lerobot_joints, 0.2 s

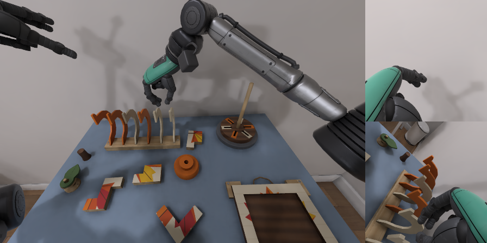R joints 96 4 -61 79 84 -79 -31, 518 157 190, 18 2 -98, -12 99 0, 10, tips 15 36 123, 23 61 125, 6 61 124, -10 40 65, -22 39 59. L joints 39 46 28 142 36 -95 73, 479 363 365, 81 -26 -53, -51 -76 -40, 96, tips 15 12 123, 23 -106 124, 6 -106 125, -10 -40 67, -21 -39 60. Torso joints 149. Base. Head 12 28. Camera 200 19 412, 72 18 -67, 20 -98 -5
{"right_j1.pos": 96.5, "right_j2.pos": 4.2, "right_j3.pos": -60.6, "right_j4.pos": 78.6, "right_j5.pos": 83.9, "right_j6.pos": -79.0, "right_j7.pos": -30.6, "right_grip.pos": 11, "right_thumb_x.pos": 15.3, "right_thumb_y.pos": 35.7, "right_thumb_z.pos": 123.0, "right_index_x.pos": 23.4, "right_index_y.pos": 61.1, "right_index_z.pos": 124.8, "right_middle_x.pos": 6.1, "right_middle_y.pos": 61.1, "right_middle_z.pos": 124.3, "right_ring_x.pos": -10.0, "right_ring_y.pos": 40.0, "right_ring_z.pos": 65.2, "right_little_x.pos": -21.6, "right_little_y.pos": 38.8, "right_little_z.pos": 58.9, "left_j1.pos": 39.2, "left_j2.pos": 46.2, "left_j3.pos": 28.5, "left_j4.pos": 142.1, "left_j5.pos": 35.5, "left_j6.pos": -95.1, "left_j7.pos": 73.2, "left_grip.pos": 100, "left_thumb_x.pos": 15.1, "left_thumb_y.pos": 12.3, "left_thumb_z.pos": 123.0, "left_index_x.pos": 23.3, "left_index_y.pos": -105.5, "left_index_z.pos": 124.3, "left_middle_x.pos": 5.9, "left_middle_y.pos": -106.2, "left_middle_z.pos": 125.3, "left_ring_x.pos": -9.6, "left_ring_y.pos": -39.8, "left_ring_z.pos": 66.6, "left_little_x.pos": -21.4, "left_little_y.pos": -39.0, "left_little_z.pos": 59.6, "t1.pos": 148.6, "forward.pos": 0.0, "left.pos": 0.0, "turn_left.pos": 0.0, "pan.pos": 12.0, "tilt.pos": 28.1}

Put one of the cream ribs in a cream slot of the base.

{"right_j1.pos": 97.2, "right_j2.pos": -1.2, "right_j3.pos": -61.8, "right_j4.pos": 70.5, "right_j5.pos": 85.2, "right_j6.pos": -77.8, "right_j7.pos": -37.3, "right_grip.pos": 20, "right_thumb_x.pos": 14.7, "right_thumb_y.pos": 30.0, "right_thumb_z.pos": 124.4, "right_index_x.pos": 24.2, "right_index_y.pos": 64.2, "right_index_z.pos": 125.5, "right_middle_x.pos": 6.0, "right_middle_y.pos": 63.7, "right_middle_z.pos": 125.2, "right_ring_x.pos": -9.9, "right_ring_y.pos": 40.1, "right_ring_z.pos": 65.9, "right_little_x.pos": -21.4, "right_little_y.pos": 38.8, "right_little_z.pos": 59.8, "left_j1.pos": 39.3, "left_j2.pos": 46.2, "left_j3.pos": 28.3, "left_j4.pos": 142.2, "left_j5.pos": 35.5, "left_j6.pos": -95.1, "left_j7.pos": 73.3, "left_grip.pos": 100, "left_thumb_x.pos": 15.0, "left_thumb_y.pos": 12.0, "left_thumb_z.pos": 123.1, "left_index_x.pos": 22.6, "left_index_y.pos": -105.7, "left_index_z.pos": 124.2, "left_middle_x.pos": 5.5, "left_middle_y.pos": -106.2, "left_middle_z.pos": 125.3, "left_ring_x.pos": -9.7, "left_ring_y.pos": -39.9, "left_ring_z.pos": 66.6, "left_little_x.pos": -21.0, "left_little_y.pos": -38.7, "left_little_z.pos": 59.8, "t1.pos": 148.6, "forward.pos": -0.2, "left.pos": 0.0, "turn_left.pos": 0.0, "pan.pos": 12.0, "tilt.pos": 28.1}
